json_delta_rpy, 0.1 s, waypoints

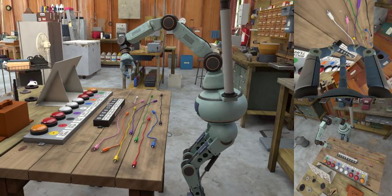R 518 28 162, -22 55 -81, -23 78 59, 28, tips 0 -22 146, 19 11 147, -20 11 147. Base. Camera 238 1641 464, 9 -96 -27, -99 -10 1

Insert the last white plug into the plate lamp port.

{"arm": {"position": {"x": -12.2, "y": 16.0, "z": -15.4}, "rotation": {"roll": -17.9, "pitch": 1.6, "yaw": -2.7}, "thumb": {"thumb_x": 0.0, "thumb_y": -1.0, "thumb_z": 0.9}, "index": {"index_x": 0.8, "index_y": 0.7, "index_z": -0.1}, "middle": {"middle_x": 0.2, "middle_y": 0.5, "middle_z": 0.1}}, "base": {"forward": -0.1, "left": 0.1, "turn_left": 0.0}}
